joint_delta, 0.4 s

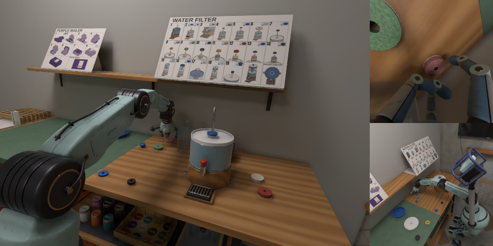R joints -4 57 41 4 46 -11, 765 78 31, 42 10 -90, 88 20 43, 67, tips 0 28 102, 42 24 146, -42 24 146. Torso joints 165. Base. Camera -274 -387 484, 90 32 -29, 34 -94 5

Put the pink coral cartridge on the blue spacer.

R500513510502477498499t500500499i501501500m499501500 B500500500
